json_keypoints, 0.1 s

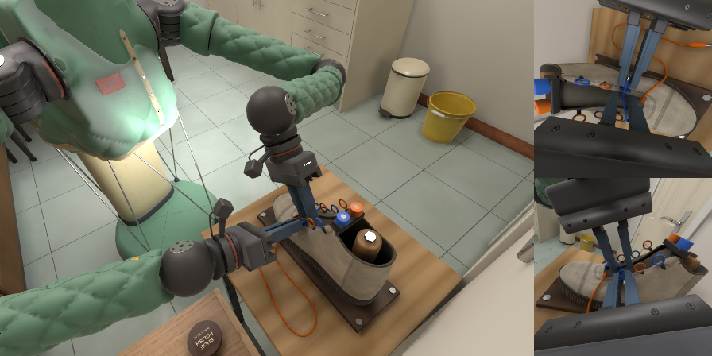R 756 -112 106, 44 88 -17, 76 -27 58, 8. L 766 -73 111, 54 -22 -81, -77 26 -58, 19. Camera 905 -391 582, -40 55 -73, 83 56 -4
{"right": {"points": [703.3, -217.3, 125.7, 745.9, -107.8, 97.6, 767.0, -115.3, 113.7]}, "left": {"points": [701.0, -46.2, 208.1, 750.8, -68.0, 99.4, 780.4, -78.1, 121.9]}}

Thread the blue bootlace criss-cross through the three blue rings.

{"right": {"points": [692.5, -231.7, 132.3, 738.1, -123.4, 106.1, 753.4, -128.9, 117.9]}, "left": {"points": [697.0, -33.2, 218.7, 741.1, -68.9, 111.2, 770.8, -78.9, 133.6]}}
